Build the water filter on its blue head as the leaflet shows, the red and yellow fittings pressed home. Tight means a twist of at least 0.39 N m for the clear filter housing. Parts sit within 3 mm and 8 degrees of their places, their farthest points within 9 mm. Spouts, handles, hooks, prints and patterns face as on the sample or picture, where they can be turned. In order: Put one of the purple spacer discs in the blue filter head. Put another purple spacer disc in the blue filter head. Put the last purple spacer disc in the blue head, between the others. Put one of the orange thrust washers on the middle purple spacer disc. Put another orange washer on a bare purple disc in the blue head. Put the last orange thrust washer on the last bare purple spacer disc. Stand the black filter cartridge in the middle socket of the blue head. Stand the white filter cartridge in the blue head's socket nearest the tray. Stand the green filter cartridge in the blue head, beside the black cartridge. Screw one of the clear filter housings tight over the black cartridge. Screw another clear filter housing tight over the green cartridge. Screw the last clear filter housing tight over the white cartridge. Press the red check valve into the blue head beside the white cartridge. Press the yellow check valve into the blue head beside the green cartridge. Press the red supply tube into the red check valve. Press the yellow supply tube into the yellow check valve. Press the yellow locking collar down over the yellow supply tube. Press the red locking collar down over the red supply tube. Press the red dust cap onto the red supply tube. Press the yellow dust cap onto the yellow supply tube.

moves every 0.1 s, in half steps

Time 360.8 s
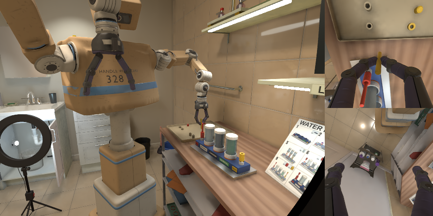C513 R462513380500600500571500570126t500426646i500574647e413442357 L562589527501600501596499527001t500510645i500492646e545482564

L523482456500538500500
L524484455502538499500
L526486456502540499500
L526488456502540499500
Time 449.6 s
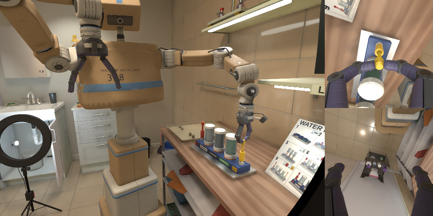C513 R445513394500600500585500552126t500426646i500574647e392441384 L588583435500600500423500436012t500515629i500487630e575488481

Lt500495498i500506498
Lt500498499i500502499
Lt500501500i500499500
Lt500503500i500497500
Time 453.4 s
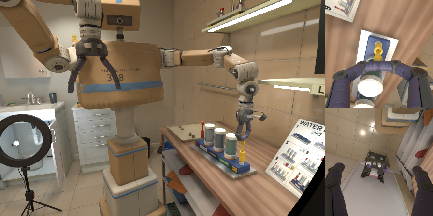C513 R445514394500600500585500552126t500426646i500574647e392441383 L588581434500600500423500436000t500506628i500495628e575487481

L500488503t500497498i500508496
L497492503t500505500i500496499
Lt500512502i500487501
Lt500511502i500487501
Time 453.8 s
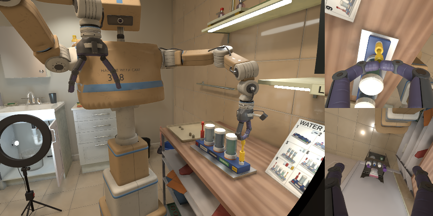C513 R445513394500600500585500552126t500426646i500574647e392441384 L588580435500600500423500436002t500511629i500492629e575486482

Lt500508501
Li500495501
hold
hold
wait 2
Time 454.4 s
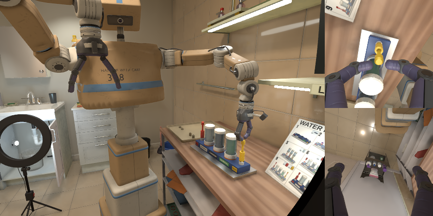C513 R445513394500600500585500552126t500426646i500574647e392441384 L588580435500600500423500436020t500519630i500482631e575486482

L497502503
L497508503
L498512501
L498510501
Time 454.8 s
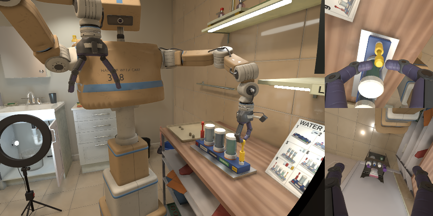C513 R445513394500600500585500552126t500426646i500574647e392441384 L588583435500600500423500436020t500519630i500482631e575488482

L496506501
L496500501
hold
Lt500494500i500505500
hold
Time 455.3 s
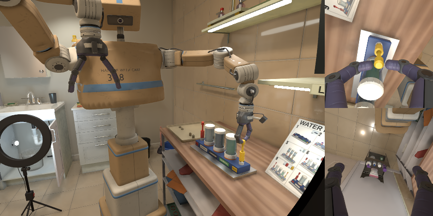C513 R445513394500600500585500552126t500426646i500574647e392441384 L588583435500600500423500436019t500518630i500483631e575488481

Li500505500
Lt500500499i500501499
Lt500498498i500505497
Lt500496496i500509494
Lt500494496i500510494
L497496503t500494497i500510495
L497494503i500509496
hold
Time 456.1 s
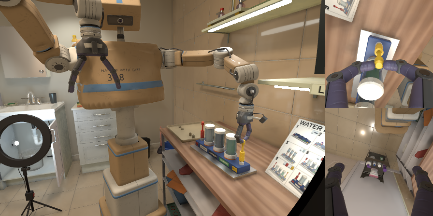C513 R445513394500600500585500552126t500426646i500574647e392441384 L588583435500600500423500436012t500515630i500486630e575488481

Lt500494497i500509496
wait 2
Lt500497499i500505498
Lt500501500i500501500
Lt500502500i500498500
Lt500504500i500496500
Lt500505500i500494499
Li500494500
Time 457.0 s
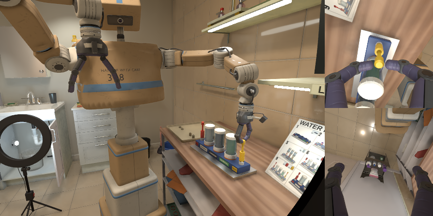C513 R445513394500600500585500552126t500426646i500574647e392441384 L588583435500600500423500436021t500520630i500482630e575488481

Li500496500
hold
L497490503
L497480503
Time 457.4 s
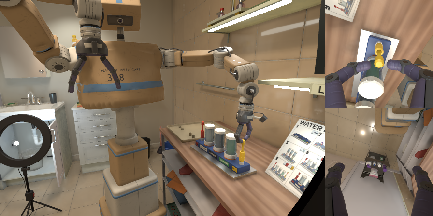C513 R445513394500600500585500552126t500426646i500574647e392441384 L588582435500600500423500436025t500521630i500479630e575488482

L494470500t500511500i500489500
L489464499
L473462494
L455462489
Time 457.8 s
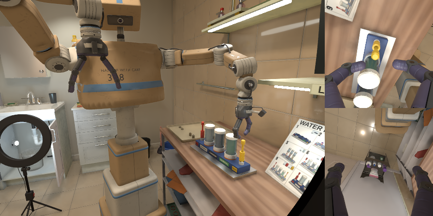C513 R445513394500600500585500552126t500426646i500574647e392441384 L585576434500600500423500436046t500532630i500469631e576484483

L440462483
L434462483e486468478
L441466485e485468476
L457474490
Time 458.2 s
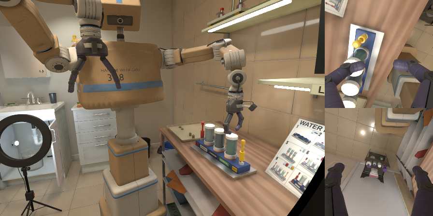C513 R445513394500600500585500552126t500426646i500574647e392441384 L574569430501600500423500436047t500532630i500468631e574479480

L473484494
hold
hold
hold
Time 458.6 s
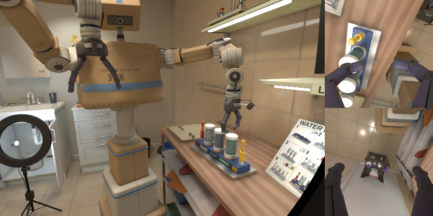C513 R445513394500600500585500552126t500426646i500574647e392441384 L572568429500600500423500436047t500532630i500468631e573478479

hold
hold
hold
hold
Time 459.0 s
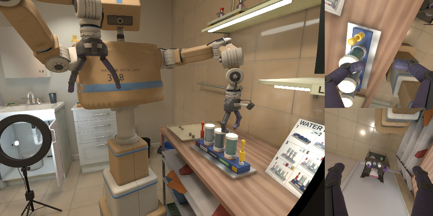C513 R445513394500600500585500552126t500426646i500574647e392441384 L572568429500600500423500436047t500532630i500468631e573478479

hold
hold
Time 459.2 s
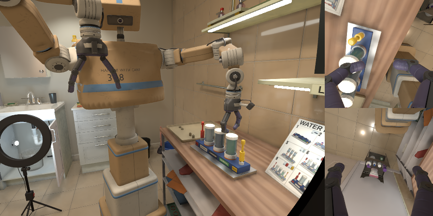C513 R445513394500600500585500552126t500426646i500574647e392441384 L572568429500600500423500436047t500532630i500468631e573478479

hold
L497496503
done
